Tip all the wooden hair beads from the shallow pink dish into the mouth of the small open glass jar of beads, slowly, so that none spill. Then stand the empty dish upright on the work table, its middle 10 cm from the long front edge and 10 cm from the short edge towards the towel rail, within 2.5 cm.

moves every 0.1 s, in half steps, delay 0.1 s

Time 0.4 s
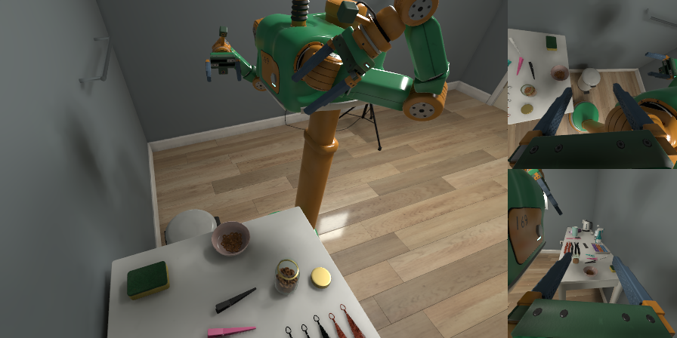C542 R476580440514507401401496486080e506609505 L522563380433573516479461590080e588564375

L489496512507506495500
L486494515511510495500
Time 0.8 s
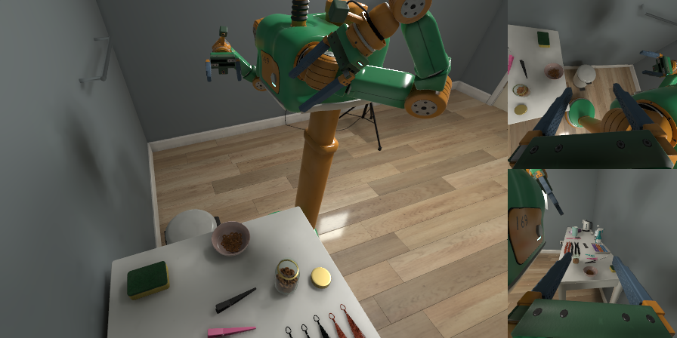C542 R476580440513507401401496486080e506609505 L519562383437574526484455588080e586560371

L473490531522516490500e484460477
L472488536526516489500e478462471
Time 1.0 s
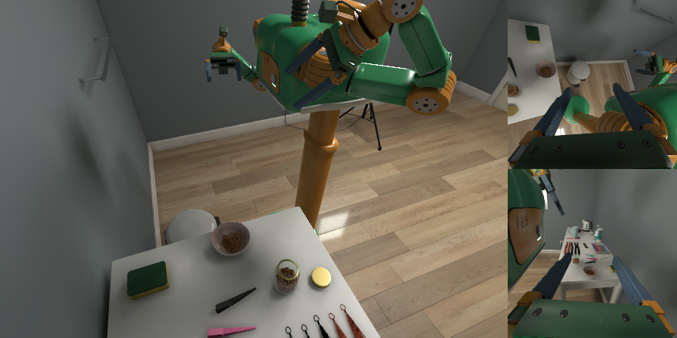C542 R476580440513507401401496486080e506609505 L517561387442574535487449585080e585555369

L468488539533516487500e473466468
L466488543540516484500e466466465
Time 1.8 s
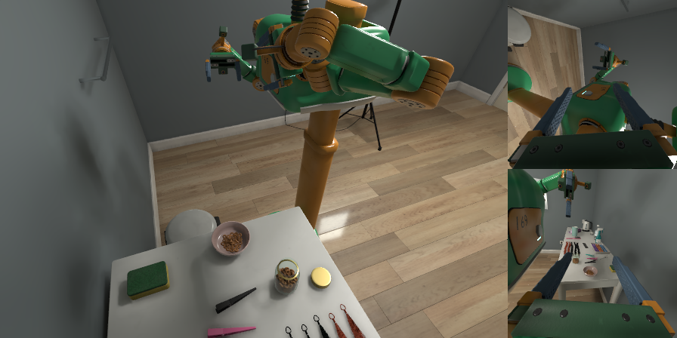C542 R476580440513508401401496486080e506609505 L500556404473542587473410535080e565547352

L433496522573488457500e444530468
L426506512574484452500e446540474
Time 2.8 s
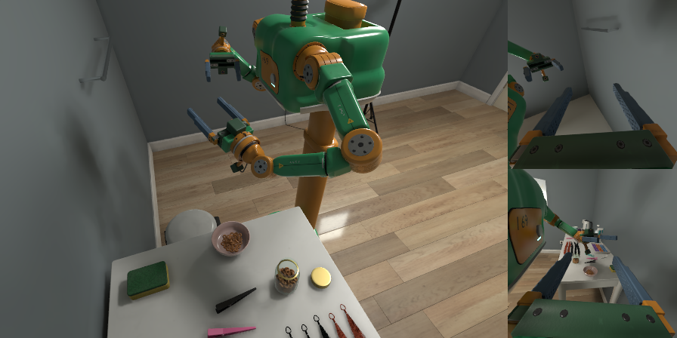C542 R476580440514508401401496486080e506609506 L462583399427472562432517428080e553582351

L460520418595456440500e551548550
L476534398602458437500e560540558
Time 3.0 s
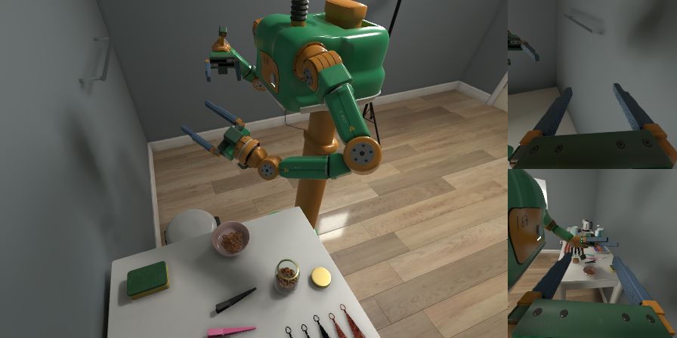C542 R476580440514508401401496486080e506609505 L458585391413472540451555432080e558587356

L489560386613458435500e562542572
L501578395619462440500e551546581
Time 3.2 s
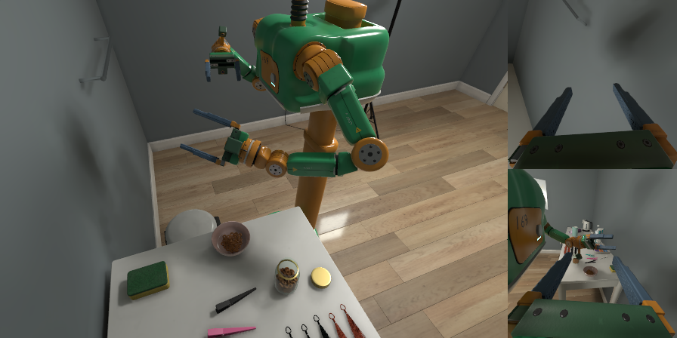C542 R476580440514507401401496486080e506609505 L456591379403483517477587455080e564591363

L515584419619468450500
L525582444615474459500
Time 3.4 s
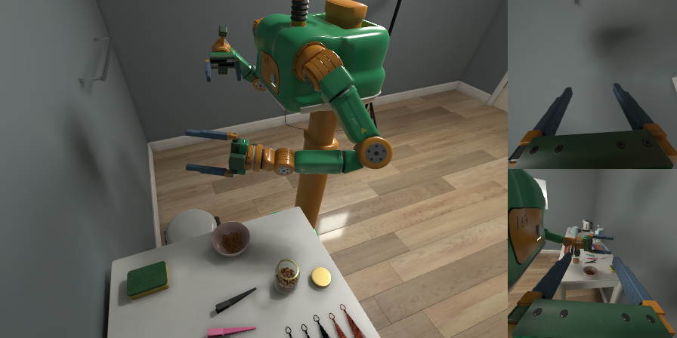C542 R476580440514508401401496486080e506609505 L457600370400498501498600495080e568595371

L535576466610478466500
L543570485602482471500
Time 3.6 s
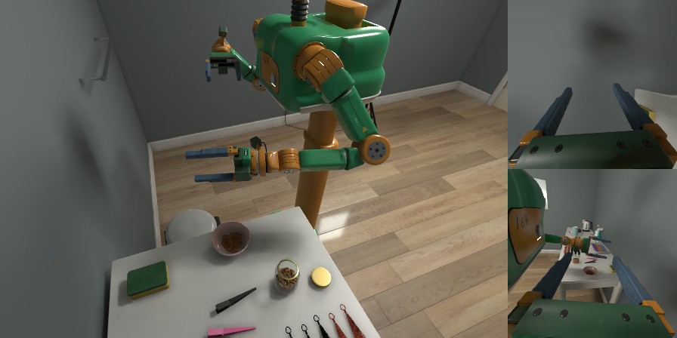C542 R476580440514508401401496486080e506609505 L461608366401512495509593535080e570599380

L551570496588484473500e515510565
L558572499572486470500e515502550
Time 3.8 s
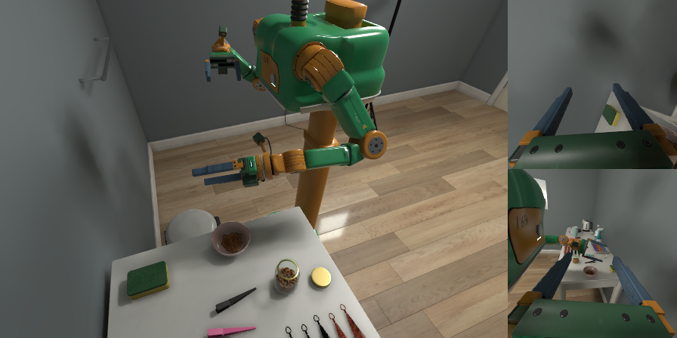C542 R476580440514507401401496486080e506609505 L466616366403523496515575564080e572600387

L561570497554490465500e515498536
L563568493538492464500e514492520
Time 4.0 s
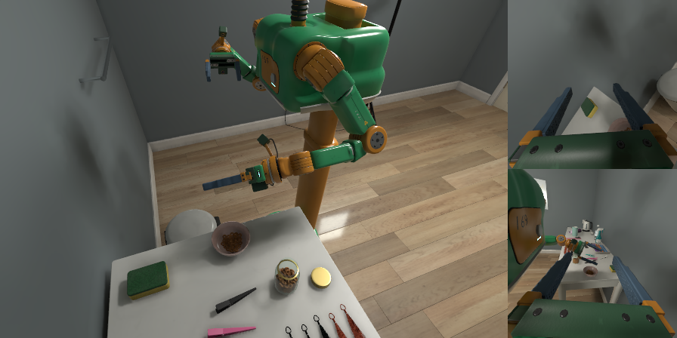C542 R476580440514507401401496486080e506609505 L473623366406535498520558579080e573600391

L564562490527494465500e514490510
L559554491519494468500e512490504
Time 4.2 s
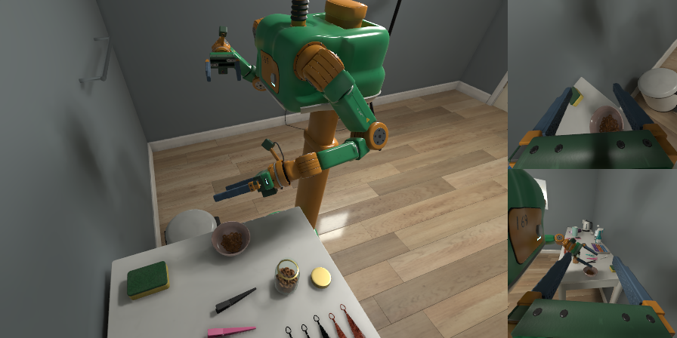C542 R476580440514507401401496486080e506609505 L479629365411546501525546585080e575599392

L551542489512494472500e510492500
L538530491510496479500e506494498
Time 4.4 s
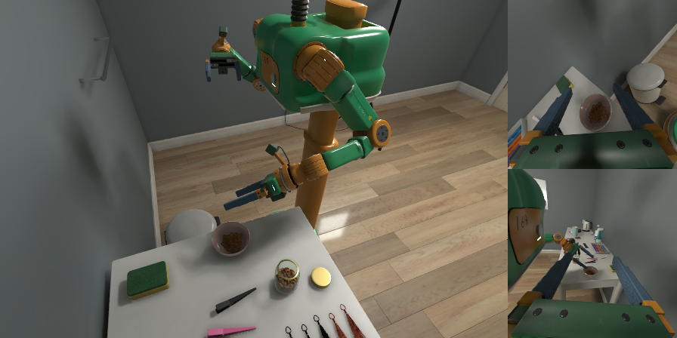C542 R476580440514507401401496486080e506609505 L485634364417555502527538588080e576598392

L525520495505498487500
L513510498502498492500
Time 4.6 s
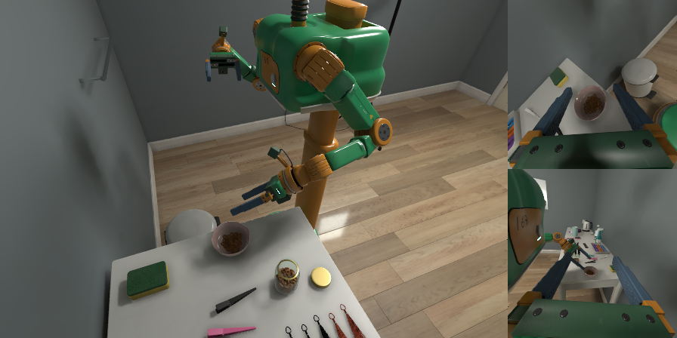C542 R476580440514507401401496486080e506609505 L488636364419559503528534590080e577597392

hold
hold
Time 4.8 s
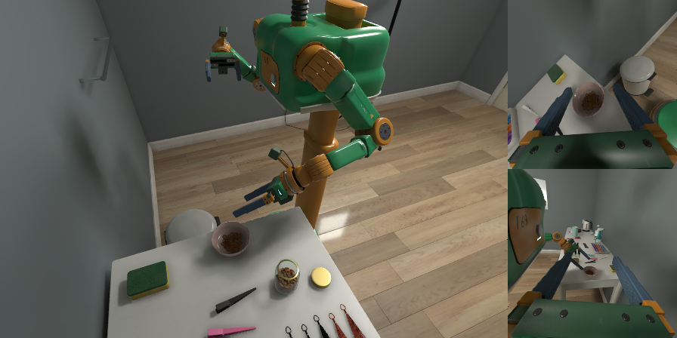C542 R476580440514507401401496486080e506609505 L488637364421561502528534590080e577597392

hold
L495526503500500500460
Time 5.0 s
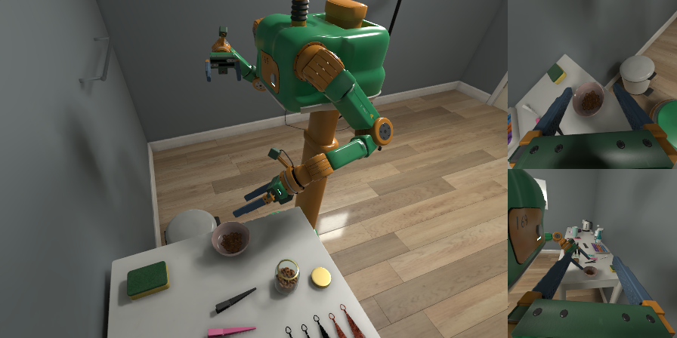C542 R476580440514507401401496486080e506609505 L488637364421561502528534590080e577597392

L493552507500500500460
L492568510500500500460
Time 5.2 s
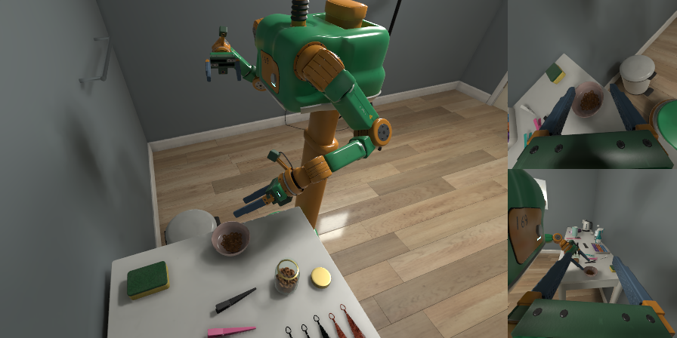C542 R476580440514507401401496486080e506609505 L487642364420560502528534590046e575599393

L492570510500500500474
L492556506
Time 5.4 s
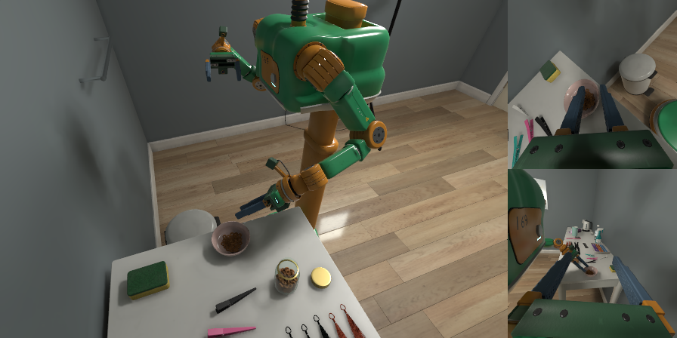C542 R476580440513508401401496486080e506609505 L486649365420560502528534590020e573601394

L493540500499500498500
L495530496
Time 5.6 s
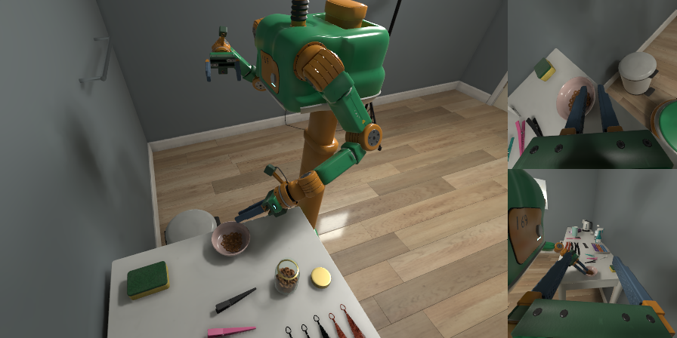C542 R476580440513508401401496486080e506609505 L485654365420560502528534590020e571602394

L494526495
L491524494
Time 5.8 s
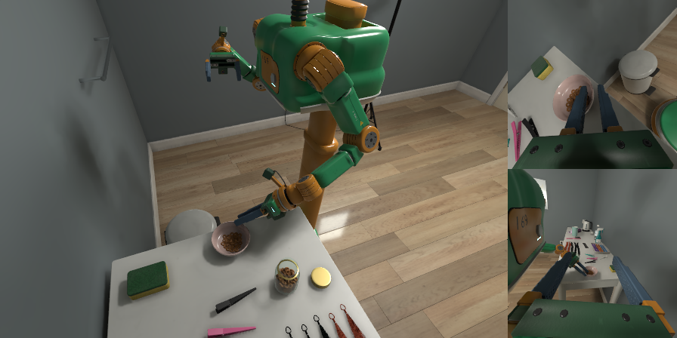C542 R476580440514507401401496486080e506609505 L485657365420560502528534590020e570603393

L492524496
L495514496
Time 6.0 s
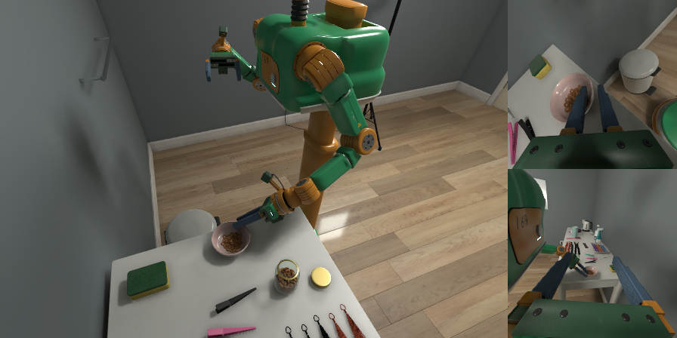C542 R476580440513507401401496486080e506609505 L483659364420560502528534590020e568604393

hold
hold
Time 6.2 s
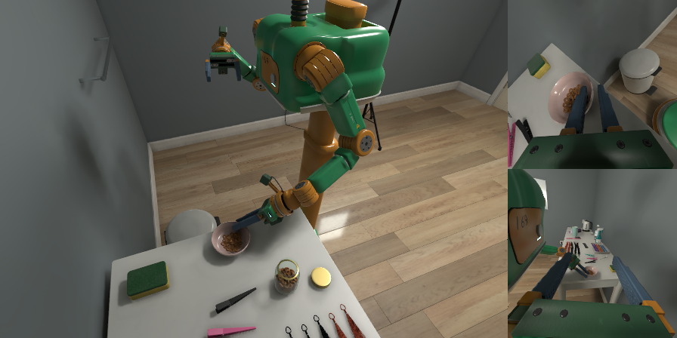C542 R476580440514507401401496486080e506609505 L483660364420560502528534590020e567604392

L503500501500500500480
hold
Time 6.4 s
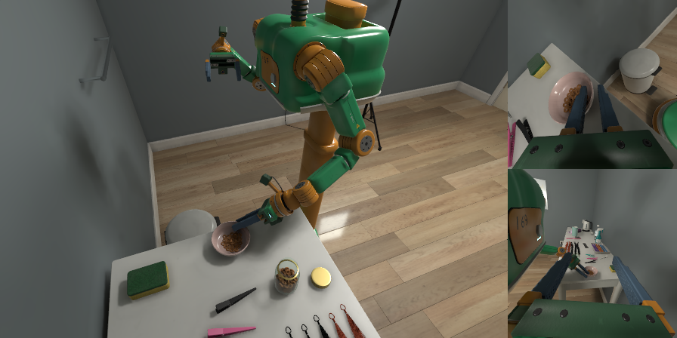C542 R476580440514507401401496486080e506609505 L483660364420560502528534590019e567604392

hold
hold
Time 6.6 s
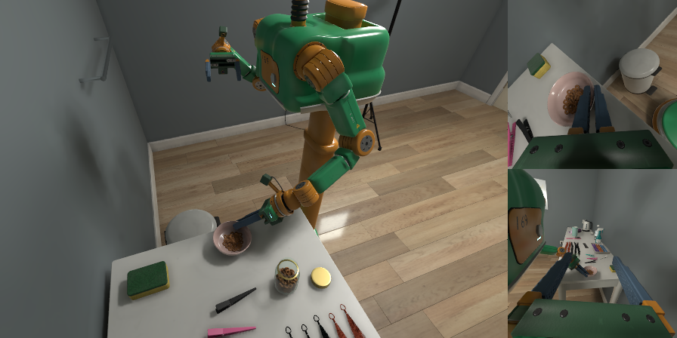C542 R476580440514507401401496486080e506609505 L483660364420560502528534590007e568604392

hold
hold
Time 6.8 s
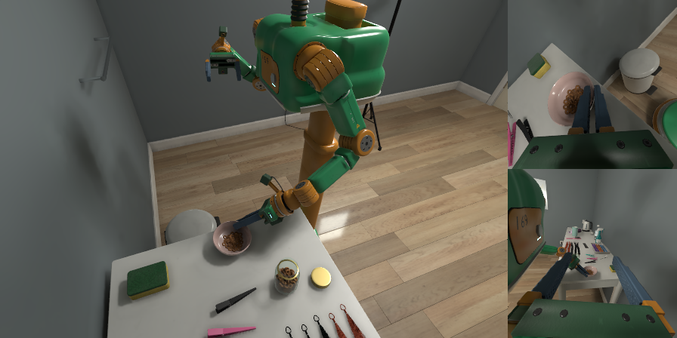C542 R476580440514507401401496486080e506609505 L483660364420560502528534590007e568604393

L502472499
L505442494500496500500
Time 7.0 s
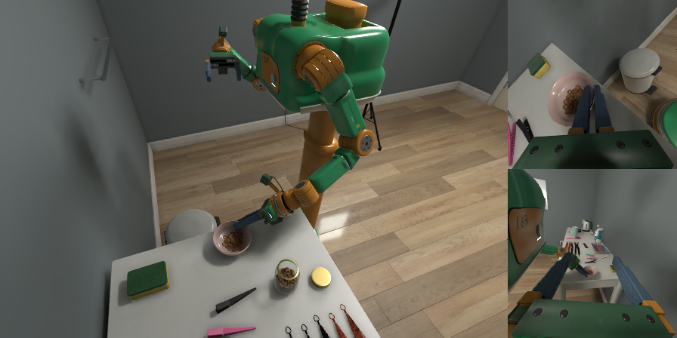C542 R476580440514507401401496486080e506609505 L484658364421561502528534590007e568604392

L515426480498488501500
L525426466499482503500
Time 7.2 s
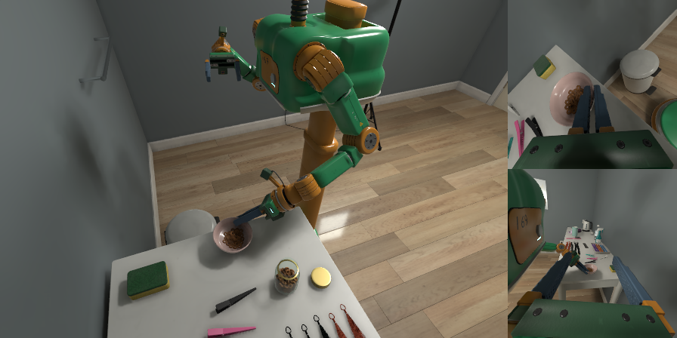C542 R476580440514507401401496486080e506609505 L485650362421561499525534591006e571602393

L530430460499480503500
L527440462499480503500
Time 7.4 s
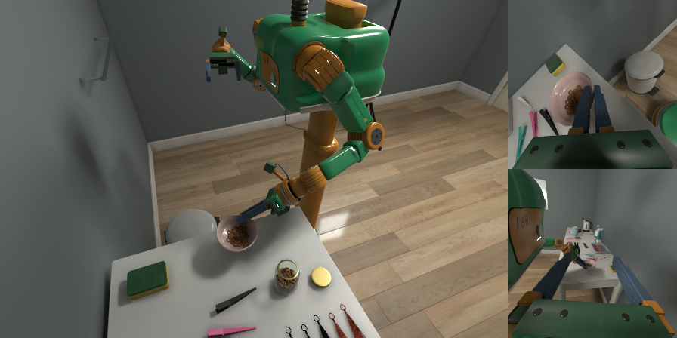C542 R476580440514507401401496486080e506609505 L489643358421561493519534592006e574599394

L517464476499486503500
L506486491
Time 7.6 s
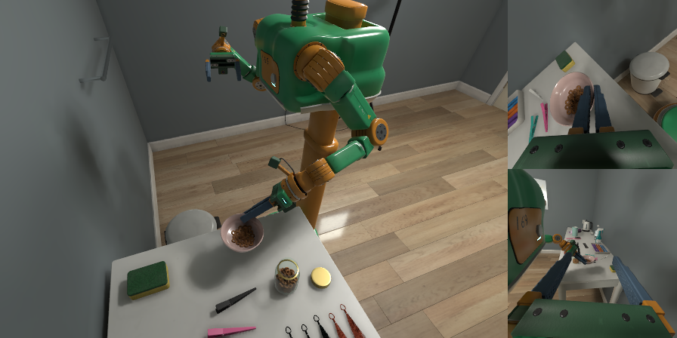C542 R476580440514507401401496486080e506609505 L491639355421561489513534593006e576598395

hold
hold
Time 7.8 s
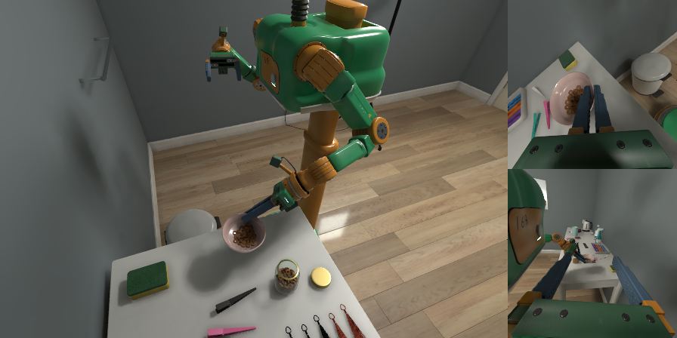C542 R476580440514507401401496486080e506609505 L491638355421561489512534593006e576598395

hold
hold
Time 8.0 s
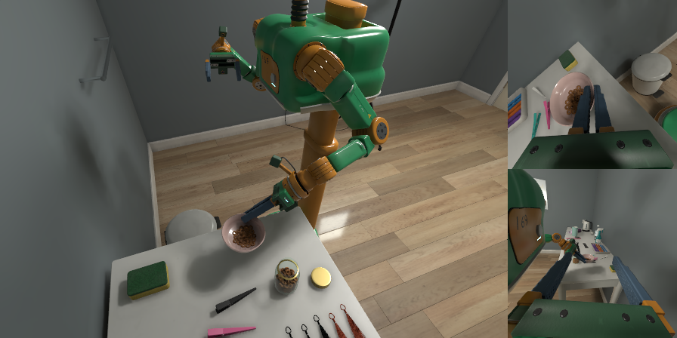C542 R476580440514507401401496486080e506609505 L491639355421560489512534593006e576598395

L508496490492500498500
L515494480482500498500
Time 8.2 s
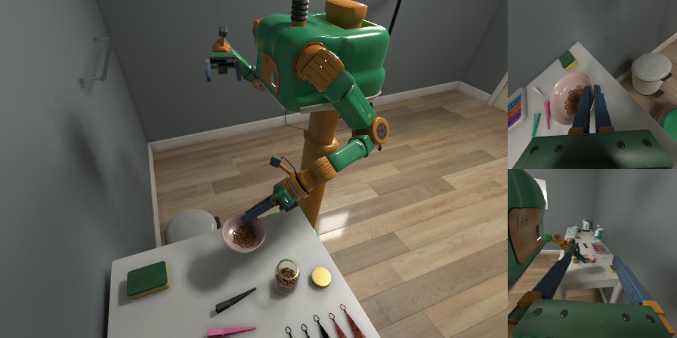C542 R476580440514507401401496486080e506609505 L491638354421561487513536593006e576598395

L524492471473500497500
L528490466471500496500
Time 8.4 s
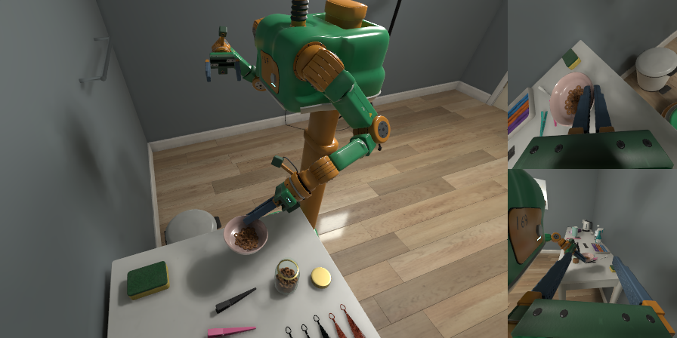C542 R476580440514507401401496486080e506609505 L493638351422560482513544589006e577597396

L528490464469500494500
L528490464468500495500
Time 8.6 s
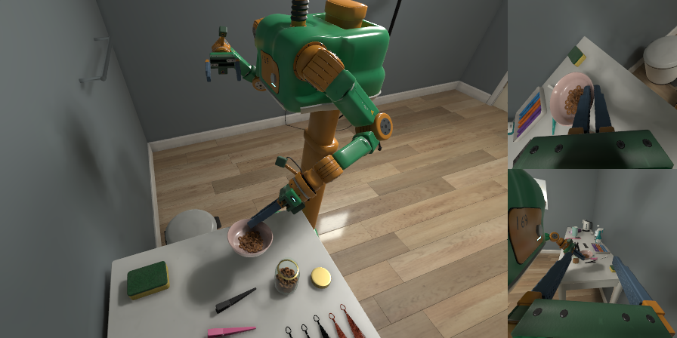C542 R476580440514507401401496486080e506609505 L496636347423559476514553584006e579596397

L528490464468500495500
L530490462468500495500
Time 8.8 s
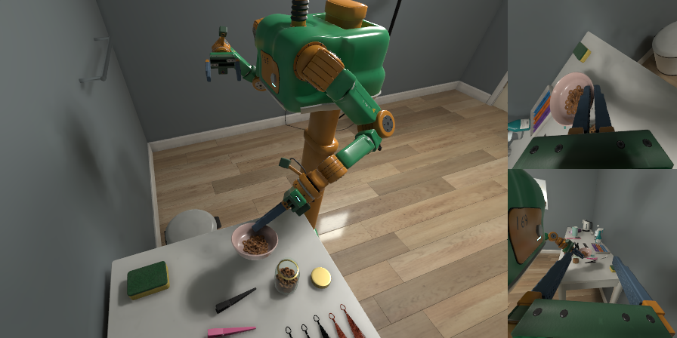C542 R476580440514507401401496486080e506609505 L499635343424557469515562577006e580594397

L528490464468500495500
L529490465469500494500e504496512
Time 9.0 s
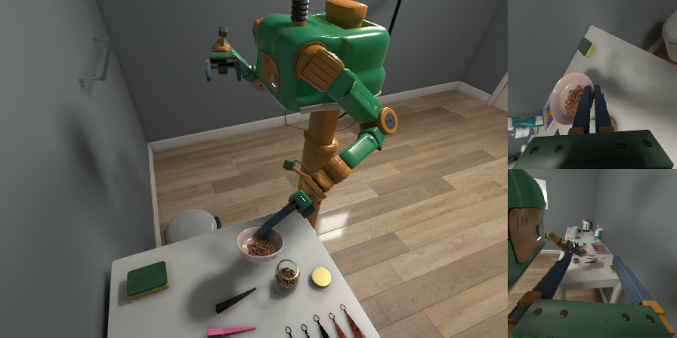C542 R476580440514507401401496486080e506609505 L502634339425554463517570569006e581593398

L531492464469500494500e497504517
L528492464468500495500e494506516
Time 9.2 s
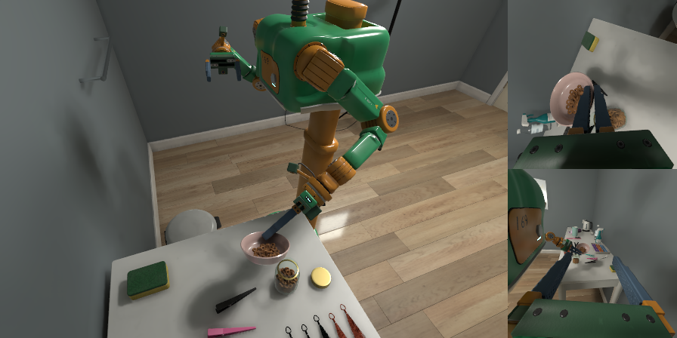C542 R476580440514507401401496486080e506609505 L505634335426551457518577561006e581593399

L528496464468500495500e493508515
L529500465468500493500e489512515
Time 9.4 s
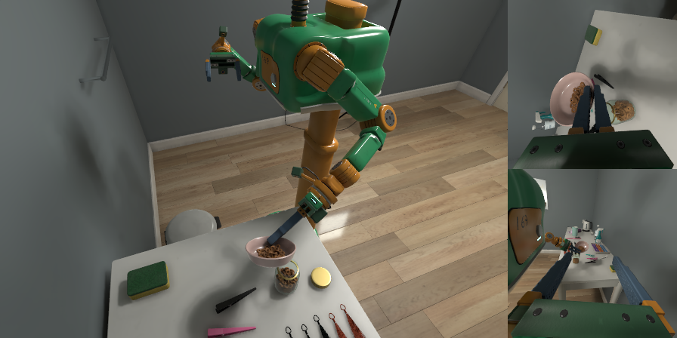C542 R476580440514507401401496486080e506609505 L508633331426547452519584551006e581593401

L529502465468500493500e482518517
L529504465469498494500e479522515
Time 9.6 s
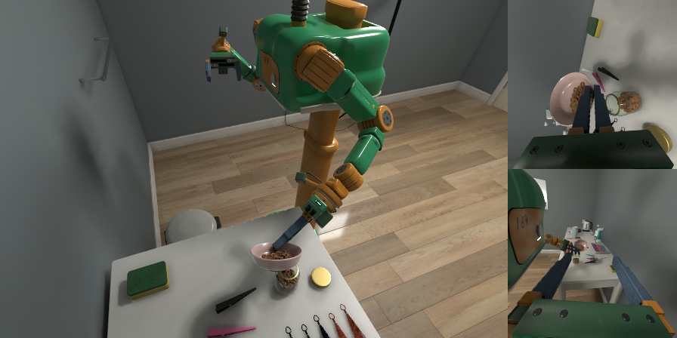C542 R476580440514508401401496486080e506609505 L511633327427543447521588542006e579595402

L529506465468498495500
L529508465468500493500
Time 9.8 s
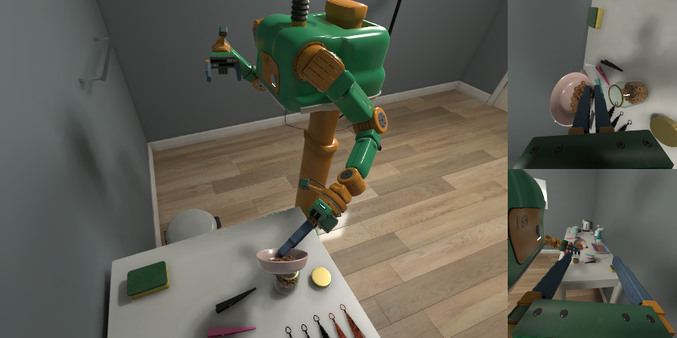C542 R476580440514508401401496486080e506609505 L514633324427537442522592531006e576598404

L528508466468500493500
L526508467471500493500
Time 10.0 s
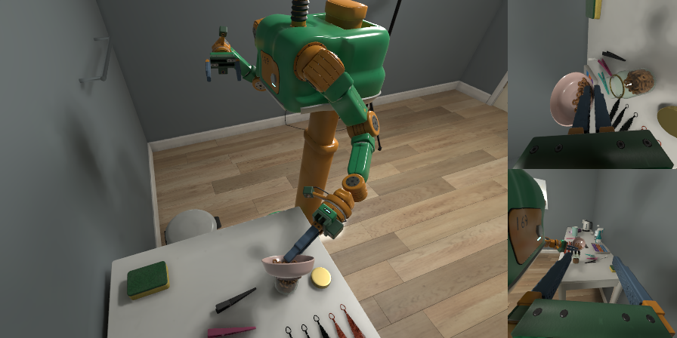C542 R476580440514508401401496486080e506609506 L517634320428532438524595520006e572602404

L520506476478500496500
L513504486485500496500
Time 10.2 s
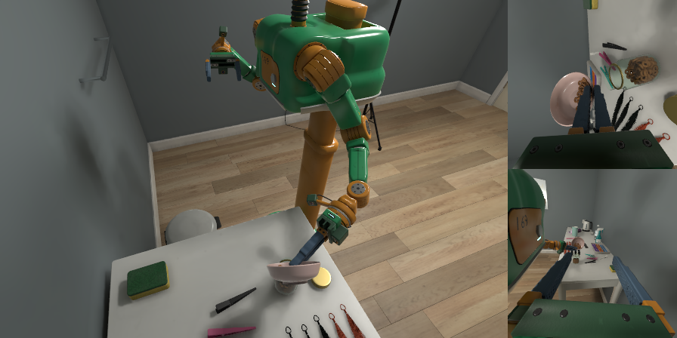C542 R476580440514508401401496486080e506609506 L519635317428527436525596512006e569604404

L505500494492500498500
hold
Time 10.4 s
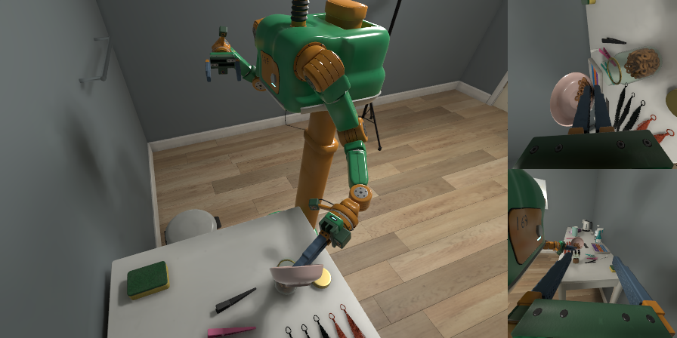C542 R476580440514508401401496486080e506609505 L520635316428525435526596509006e567605403

hold
hold
